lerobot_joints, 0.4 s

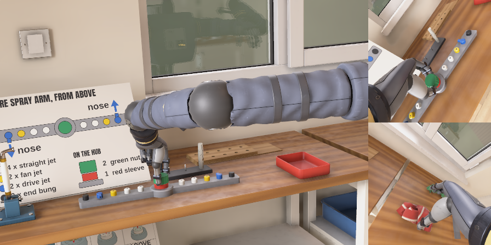R joints 86 40 -62 108 -119 98 -122, 558 -156 1052, 0 0 -100, 100 0 0, 96, tips 15 -12 123, 21 106 124, 4 106 125, -13 107 122, -28 104 102. L joints 71 87 -85 69 124 -50 -52, 478 622 846, 1 0 -100, -94 33 0, 32, tips 15 -22 124, 24 -70 125, 6 -69 125, -10 -42 56, -22 -42 51. Torso joints 620. Base. Camera -806 761 1314, 96 -16 -24, -18 -98 -6
{"right_j1.pos": 86.3, "right_j2.pos": 39.9, "right_j3.pos": -61.8, "right_j4.pos": 108.2, "right_j5.pos": -118.9, "right_j6.pos": 98.3, "right_j7.pos": -121.6, "right_grip.pos": 100, "right_thumb_x.pos": 15.0, "right_thumb_y.pos": -12.0, "right_thumb_z.pos": 123.1, "right_index_x.pos": 21.1, "right_index_y.pos": 105.6, "right_index_z.pos": 124.2, "right_middle_x.pos": 4.0, "right_middle_y.pos": 106.3, "right_middle_z.pos": 125.3, "right_ring_x.pos": -12.5, "right_ring_y.pos": 106.7, "right_ring_z.pos": 121.6, "right_little_x.pos": -28.1, "right_little_y.pos": 104.4, "right_little_z.pos": 102.2, "left_j1.pos": 70.9, "left_j2.pos": 87.2, "left_j3.pos": -85.0, "left_j4.pos": 68.7, "left_j5.pos": 123.7, "left_j6.pos": -49.6, "left_j7.pos": -52.2, "left_grip.pos": 34, "left_thumb_x.pos": 15.3, "left_thumb_y.pos": -22.3, "left_thumb_z.pos": 123.8, "left_index_x.pos": 24.1, "left_index_y.pos": -70.0, "left_index_z.pos": 125.1, "left_middle_x.pos": 6.4, "left_middle_y.pos": -69.1, "left_middle_z.pos": 125.0, "left_ring_x.pos": -10.1, "left_ring_y.pos": -42.3, "left_ring_z.pos": 56.0, "left_little_x.pos": -21.9, "left_little_y.pos": -41.8, "left_little_z.pos": 51.1, "t1.pos": 619.8, "forward.pos": 0.0, "left.pos": 0.0, "turn_left.pos": 0.0}

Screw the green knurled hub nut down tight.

{"right_j1.pos": 86.5, "right_j2.pos": 39.7, "right_j3.pos": -61.8, "right_j4.pos": 108.2, "right_j5.pos": -118.9, "right_j6.pos": 98.6, "right_j7.pos": -121.5, "right_grip.pos": 100, "right_thumb_x.pos": 14.9, "right_thumb_y.pos": -12.0, "right_thumb_z.pos": 123.1, "right_index_x.pos": 21.1, "right_index_y.pos": 105.6, "right_index_z.pos": 124.3, "right_middle_x.pos": 3.9, "right_middle_y.pos": 106.3, "right_middle_z.pos": 125.3, "right_ring_x.pos": -12.6, "right_ring_y.pos": 106.7, "right_ring_z.pos": 121.6, "right_little_x.pos": -28.2, "right_little_y.pos": 104.3, "right_little_z.pos": 102.2, "left_j1.pos": 78.6, "left_j2.pos": 77.2, "left_j3.pos": -92.8, "left_j4.pos": 48.6, "left_j5.pos": 135.5, "left_j6.pos": -71.9, "left_j7.pos": -86.3, "left_grip.pos": 20, "left_thumb_x.pos": 15.2, "left_thumb_y.pos": -24.8, "left_thumb_z.pos": 123.3, "left_index_x.pos": 23.5, "left_index_y.pos": -69.0, "left_index_z.pos": 124.6, "left_middle_x.pos": 6.4, "left_middle_y.pos": -68.1, "left_middle_z.pos": 124.4, "left_ring_x.pos": -10.1, "left_ring_y.pos": -42.9, "left_ring_z.pos": 55.9, "left_little_x.pos": -21.3, "left_little_y.pos": -41.0, "left_little_z.pos": 51.3, "t1.pos": 618.9, "forward.pos": 0.1, "left.pos": 0.0, "turn_left.pos": 0.0}
